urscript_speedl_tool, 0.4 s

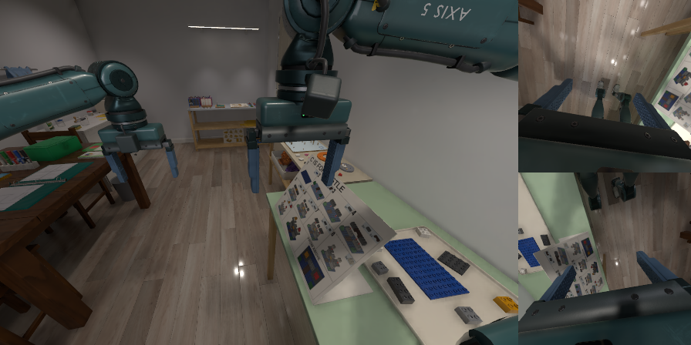R 53 150 231, -1 100 -1, -99 -1 -17, 110. L -275 223 371, 0 100 0, 98 0 19, 110. Base. Camera 567, 0 51 86, 100 0 0

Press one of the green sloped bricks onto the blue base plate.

speedl(in_tool([-0.016, -0.036, 0.028, -0.10, 0.24, 0.49]), a=5) # right
rq_move(0) # right
speedl(in_tool([0.000, 0.000, 0.000, 0.00, 0.00, 0.00]), a=5) # left
rq_move(0) # left
set_base([0.000, 0.000, 0.000])
